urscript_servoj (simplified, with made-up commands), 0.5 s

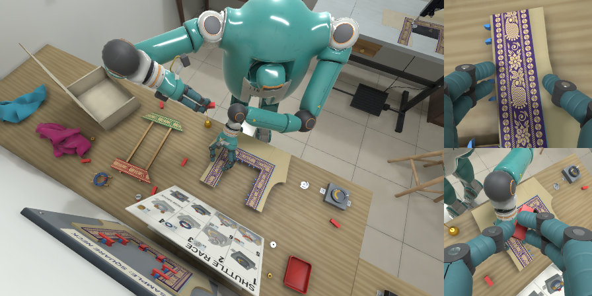R joints 68 73 -12 100 131 -103 20, 382 -225 376, -13 66 -74, 81 50 31, 5, tips 0 -12 146, 12 7 146, -12 13 147. L joints 62 0 -56 93 12 -91 133, 448 -175 51, 56 -25 -79, -54 -84 -12, 50, tips 0 34 146, 12 -31 146, -12 -35 147. Torso joints 470. Base. Camera 742 -144 858, -41 -3 -91, -7 100 0
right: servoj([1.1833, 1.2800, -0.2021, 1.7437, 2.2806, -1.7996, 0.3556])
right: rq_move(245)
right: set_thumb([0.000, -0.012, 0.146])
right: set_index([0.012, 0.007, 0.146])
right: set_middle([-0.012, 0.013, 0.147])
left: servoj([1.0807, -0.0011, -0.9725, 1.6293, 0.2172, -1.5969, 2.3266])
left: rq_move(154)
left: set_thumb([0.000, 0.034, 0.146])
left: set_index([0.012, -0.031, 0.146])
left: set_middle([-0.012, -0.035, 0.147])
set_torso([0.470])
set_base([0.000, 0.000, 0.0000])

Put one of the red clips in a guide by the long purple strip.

right: rq_move(255)
right: set_thumb([0.000, -0.009, 0.145])
right: set_middle([-0.012, 0.009, 0.145])
left: servoj([1.0654, 0.0358, -0.9587, 1.6566, 0.2268, -1.5903, 2.3064])
left: rq_move(147)
left: set_thumb([0.000, 0.037, 0.146])
set_base([0.000, 0.000, -0.0007])
